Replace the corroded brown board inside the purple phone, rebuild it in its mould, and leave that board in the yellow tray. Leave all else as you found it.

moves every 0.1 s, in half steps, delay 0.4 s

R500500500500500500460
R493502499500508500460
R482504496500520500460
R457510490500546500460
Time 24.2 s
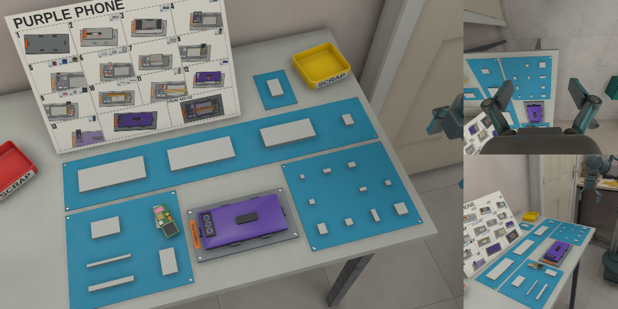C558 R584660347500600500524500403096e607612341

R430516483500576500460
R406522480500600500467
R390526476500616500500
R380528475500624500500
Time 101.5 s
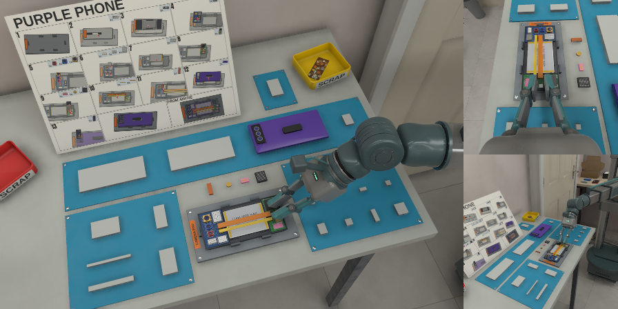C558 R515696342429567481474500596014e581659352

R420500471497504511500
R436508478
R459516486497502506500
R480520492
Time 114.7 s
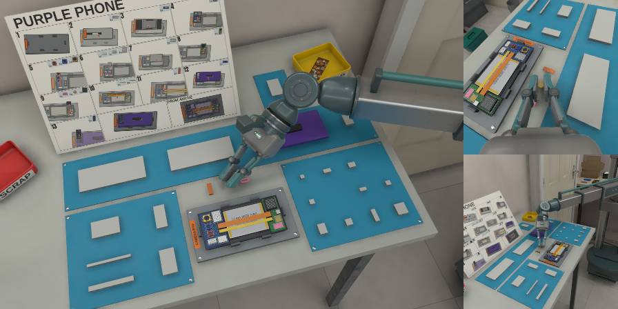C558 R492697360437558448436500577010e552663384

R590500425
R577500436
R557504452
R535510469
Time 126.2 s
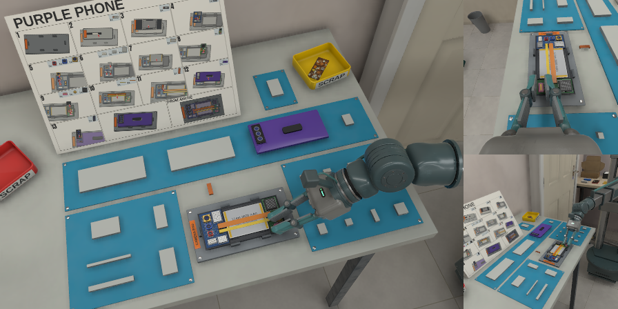C558 R515697335420557480476500597014e585664346

R472480518499500501500
R447488535499500504524
R419494553497500506500
R400498568499500507500
R389500577497500509500
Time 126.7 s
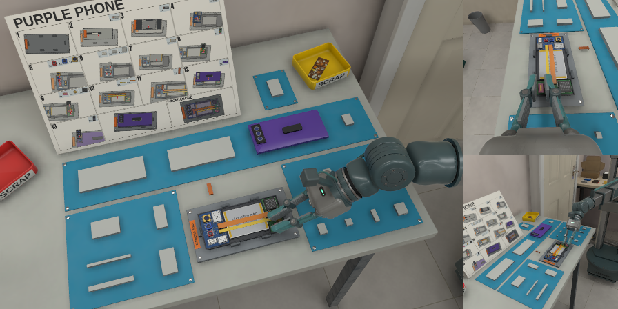C558 R514695335420557480476500597014e584662347

R385502578497500509500
R393502575497500509500
R407504563499500507500
R436514544
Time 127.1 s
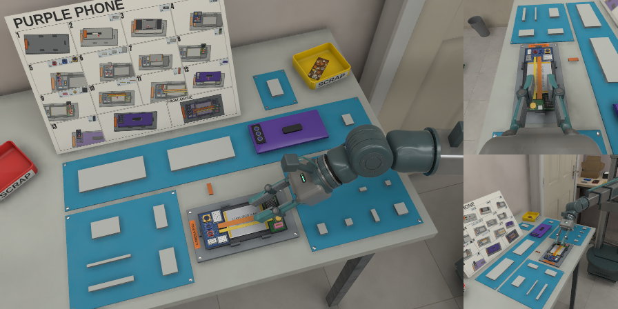C558 R502694344419555479476500597036e571663356

R462522525
R483522512500500503500
hold
hold
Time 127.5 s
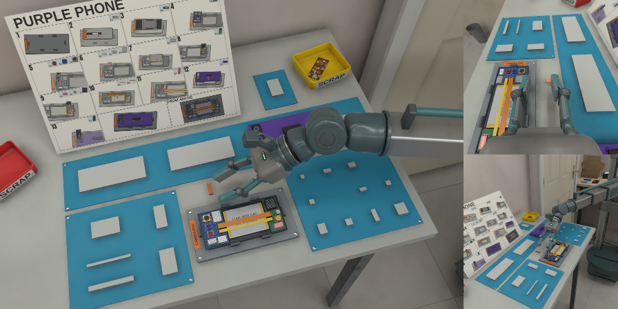C558 R485694355417551479475500597038e556665365

hold
hold
R501506499500502500500
R501510499
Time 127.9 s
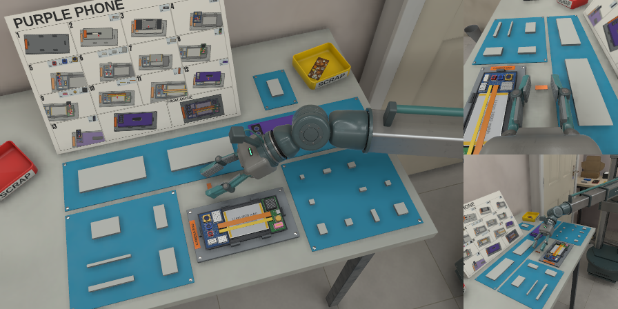C558 R482697358416550479475500597038e554668367

R501514499
R500514500
R500512500
R500508500
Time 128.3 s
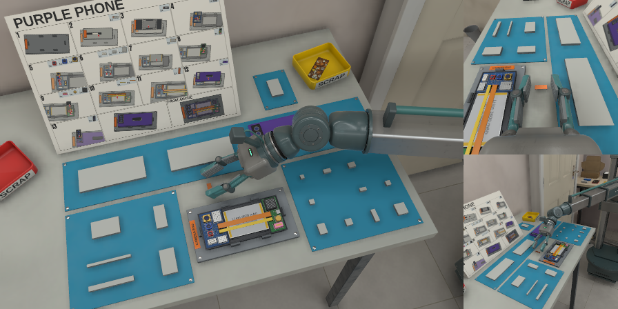C558 R482698358416550479476500597038e555668367

hold
hold
R500500500500500500481
hold
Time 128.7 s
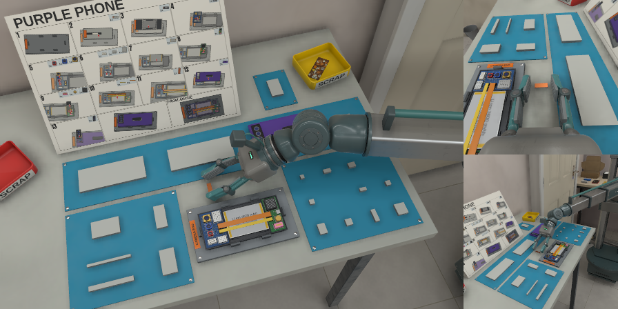C558 R482700357416550479476500597038e555670366

hold
hold
hold
hold
hold
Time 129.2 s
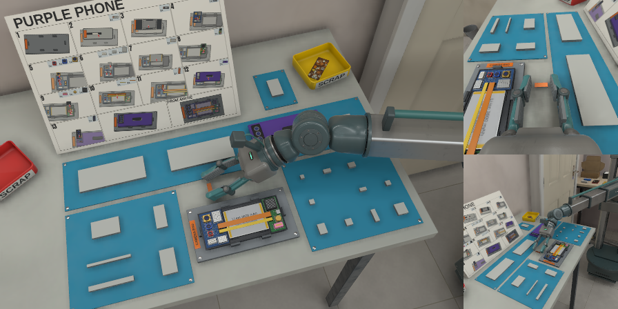C558 R482700357416550479476500597026e555671366

hold
R500488500
R501476499
R505462486
R510458466
R517468433
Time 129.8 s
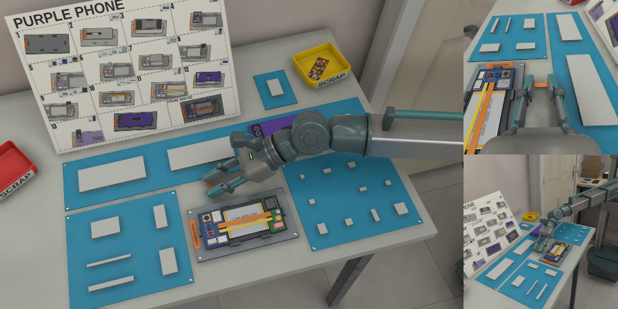C558 R482700357416550479476500597025e555670366

R523482406
R525492395
R526498400
R521504423
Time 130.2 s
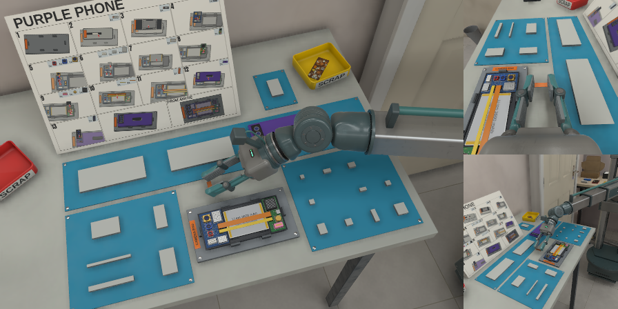C558 R483695355416550479476500597025e556665363

R514508450
R506508476500498500500
R503506489
hold
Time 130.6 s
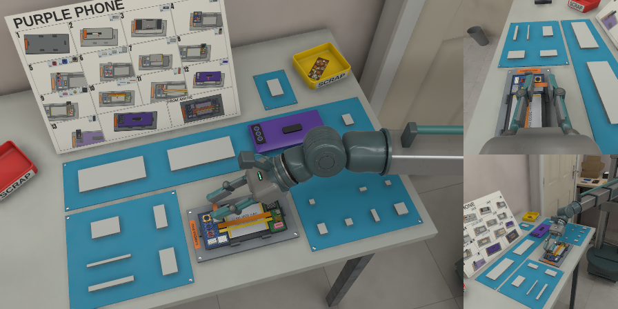C558 R487693339416550480476500597025e560664349

hold
hold
hold
R500504500
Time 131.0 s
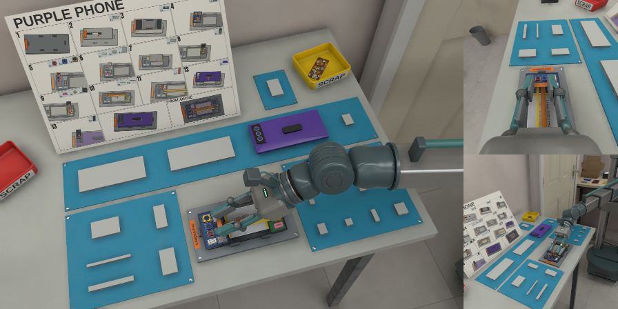C558 R488694334416550479476500597025e561665346

R500508500
R500512500
R500512500
R500514500
R501514501
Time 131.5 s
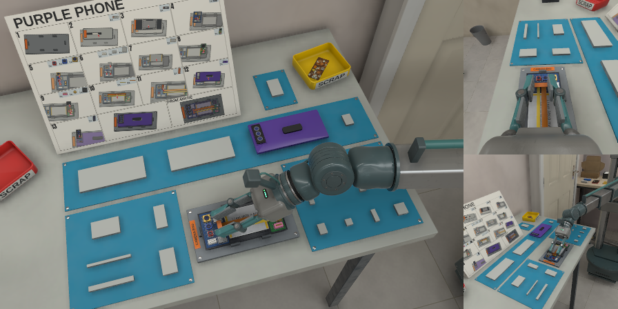C558 R488695334416550479475500597025e561666346

R500516500
R500518500
hold
hold
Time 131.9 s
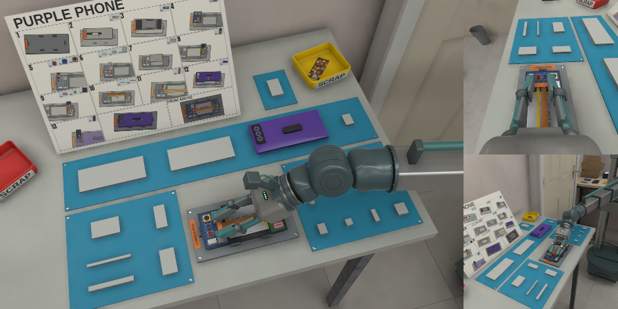C558 R488696334416550479475500597025e561667346

hold
R500510500
R500506500
R500500500
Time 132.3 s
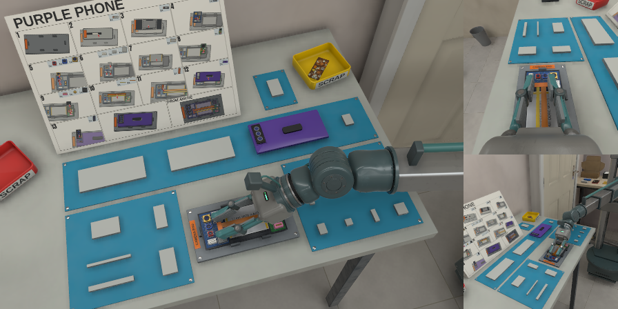C558 R488697334415548479476500597025e561669346

R500498500
R500496500
R500496500500500500510
R500496500500500500506
hold
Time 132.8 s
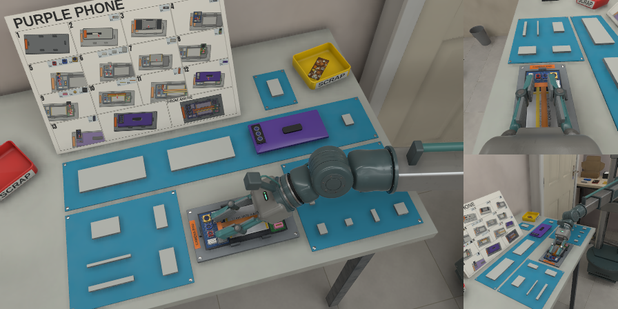C558 R488697334416550479475500597025e561668346

hold
R500498500
R500488500
R503474503
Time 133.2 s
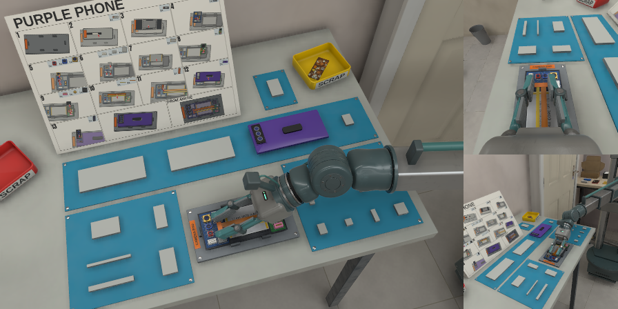C558 R488696334416550479475500597028e561667346

R512468517501502493500
R522468535505500483505
R538476561508500469500
R552486585512500456500
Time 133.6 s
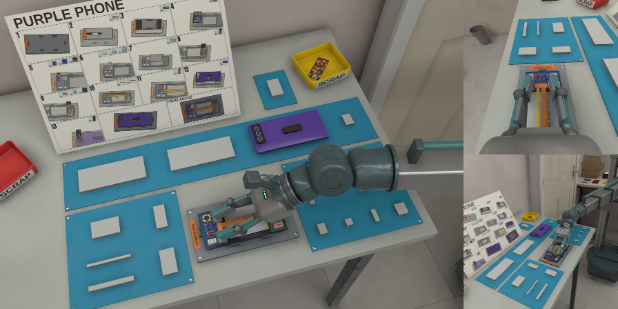C558 R488695334416550479475500597031e561666346

R562492603513500449500
R568498611514500444500
R570500613515500443500
R571500614517500442500
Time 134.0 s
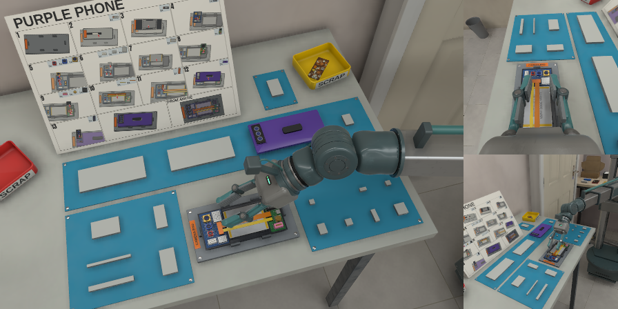C558 R493691342424562481475500597036e561656352

R571500614515500440500
R571502614515500440500
R571502614515500440500
R570504613517500442500
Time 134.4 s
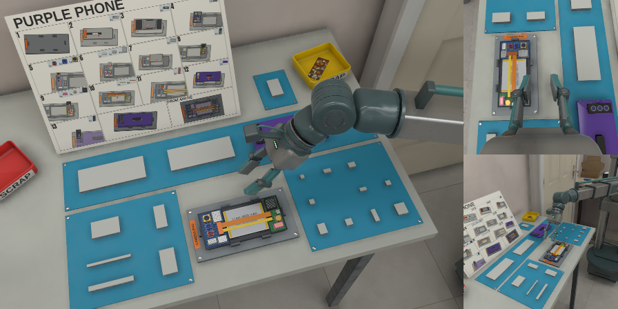C558 R504690360446583486475500597036e560646365

R565504606514500444500
R559504595513500452500
R544508570509500464500
R529510544506500476500
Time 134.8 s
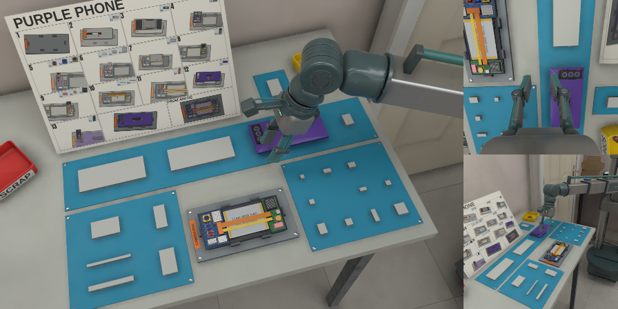C558 R516691378475597494475500597036e554639377

R515510522
hold
hold
hold
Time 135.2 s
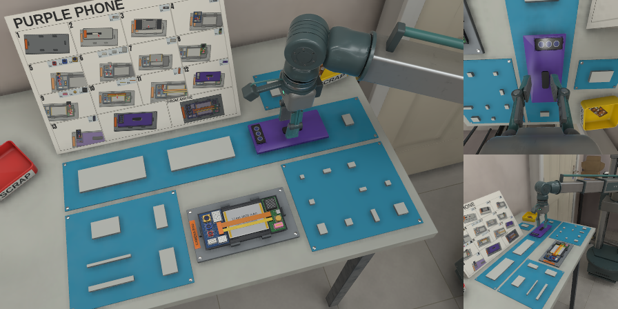C558 R524692390497600499475500597036e550638385

R500500500
hold
R500506500
R500518500
R500528500
R500532500
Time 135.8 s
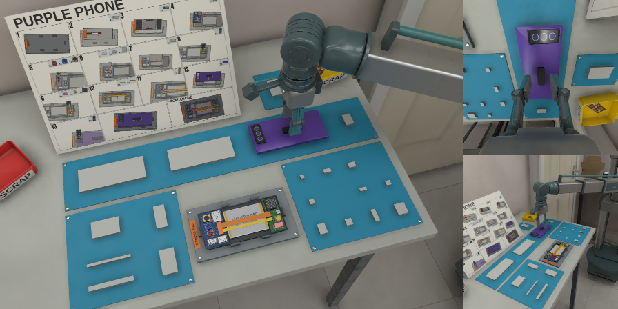C558 R525692392500600500475500597036e549639386

R500526500
hold
hold
hold
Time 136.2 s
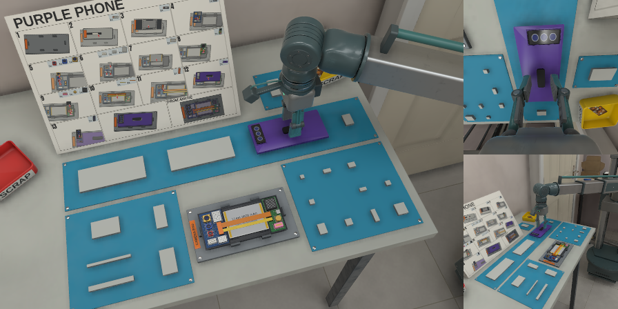C558 R524695392500600500475500597036e549641386

R500500500500500500472
hold
hold
hold
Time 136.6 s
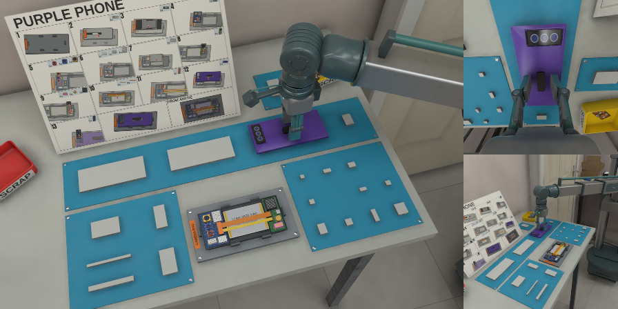C558 R525698392500600500475500597036e549643386

hold
hold
hold
hold
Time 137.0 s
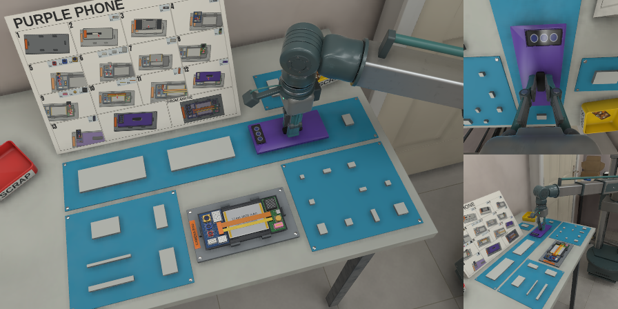C558 R525698392500600500475500597015e549643386

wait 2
R500486500
R498474496
R491464480
R481464459
R466474429
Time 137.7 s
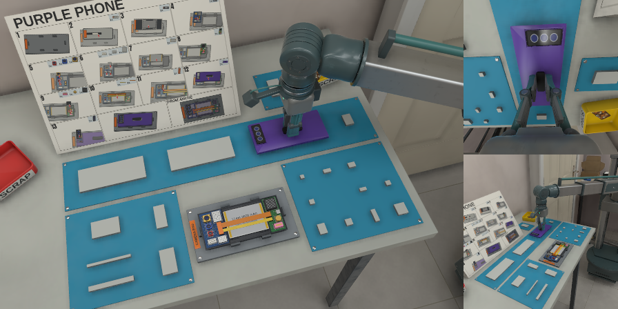C558 R524698392500600500475500597015e549643386

R454486404
R445494384
R441498376
R440500371
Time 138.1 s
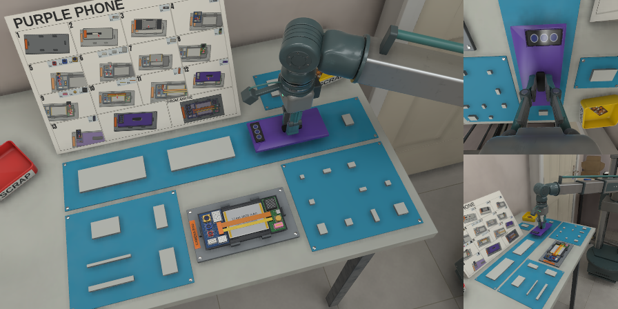C558 R523692388500600500475500597015e546638382

R440500371
R439500370
R440500374
R445500384
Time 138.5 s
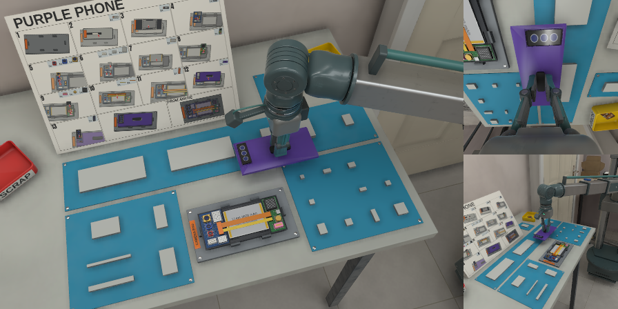C558 R514691370500600500475500597015e537638365

R453504398
R467512427
R480520457
R491518480
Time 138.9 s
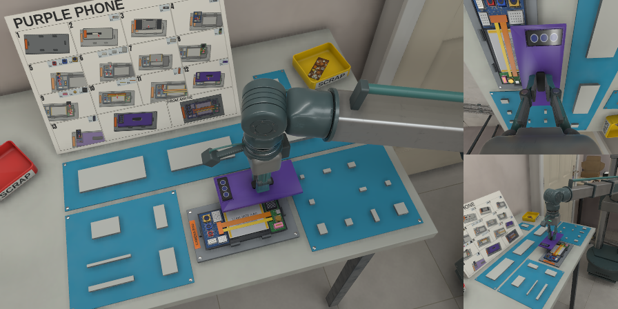C558 R505691352500600500475500597015e530637351

hold
hold
hold
R500504500
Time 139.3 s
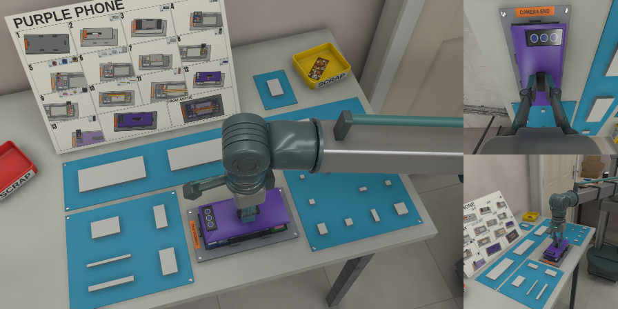C558 R499693338500600500475500597015e524640339

R500508500
R500510500
R500512500
R500512500
R499514501
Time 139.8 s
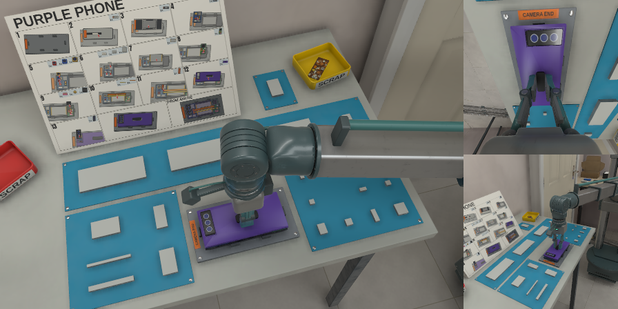C558 R499694338500600500475500597015e523640339

R500514500
R500516500
R500520500
R500524500
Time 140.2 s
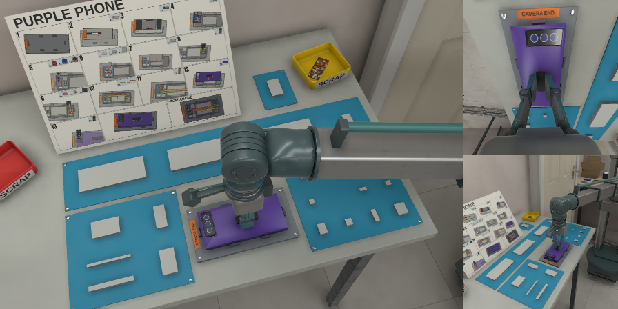C558 R498696338500600500475500597015e524642339

R500528500
R500532500
hold
R500530500
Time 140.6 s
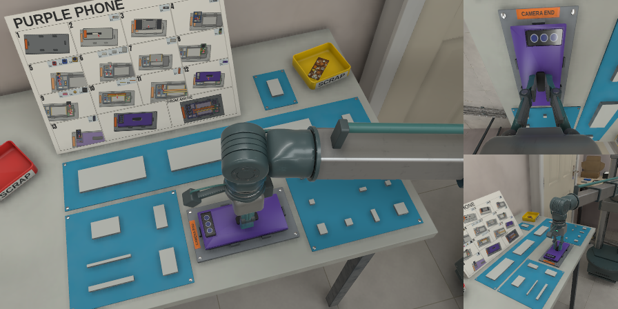C558 R499696338499600500475500597015e523642339

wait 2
R500522500
R500514500
R500506500
R500500500
R500498500
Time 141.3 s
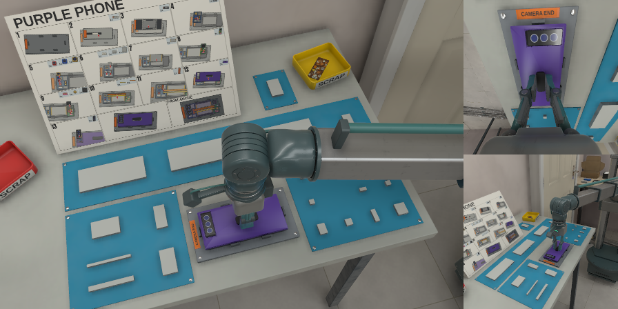C558 R498696338499600500475500597015e523643339

R500498500500502500519
hold
hold
hold
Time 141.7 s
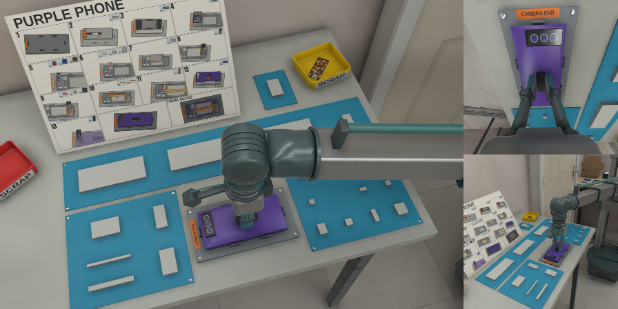C558 R498696338499600500475500597015e524642339

hold
hold
R500498500
R500488500
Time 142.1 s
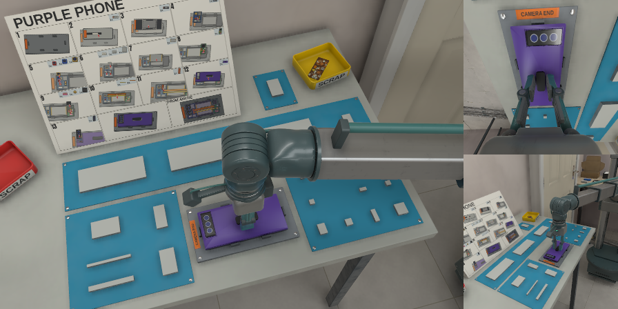C558 R498696338499600500476500597033e524642339

R500474500
R506448500
R511422503500500500516
R520406505
R526402508
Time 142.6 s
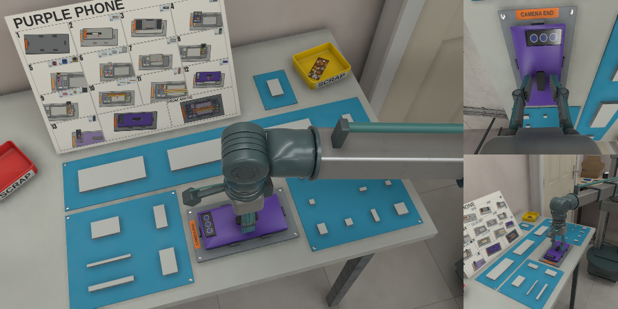C558 R498695338499600500476500597034e524640339

R524420506
R518442504
R511468503
R504484501
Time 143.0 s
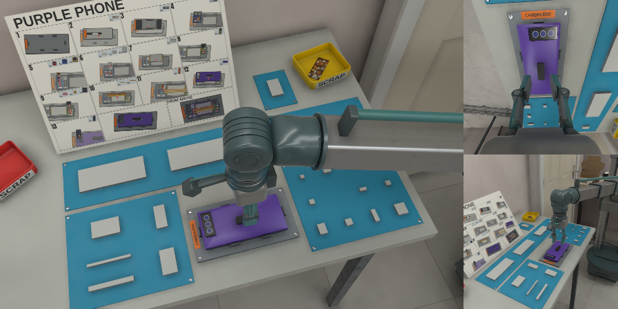C558 R500683338499600500476500597044e526629339

hold
hold
hold
hold
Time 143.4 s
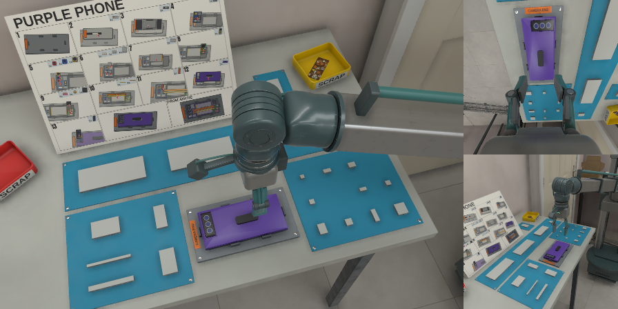C558 R503674339499600500476500597050e528622340

hold
hold
hold
hold
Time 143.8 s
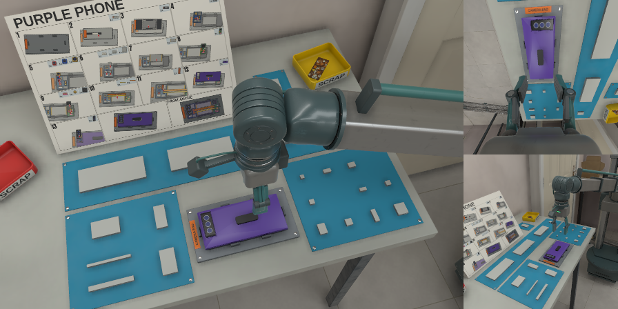C558 R503673339499600500476500597050e528622340

hold
hold
hold
hold
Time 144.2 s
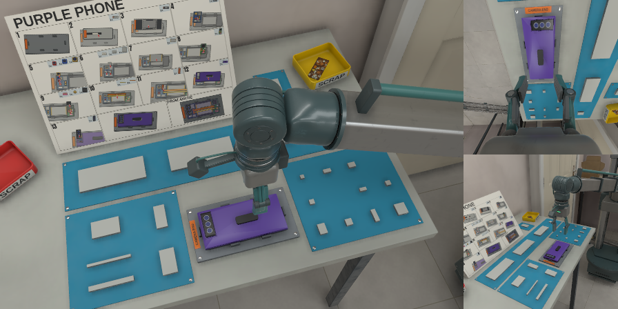C558 R503673339499600500476500597050e528622340

hold
hold
hold
hold
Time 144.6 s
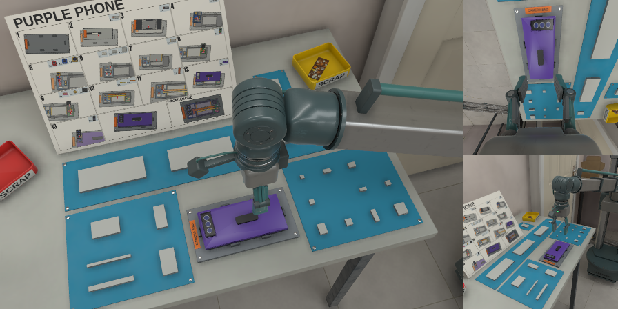C558 R503673339499600500476500597050e528622340

done
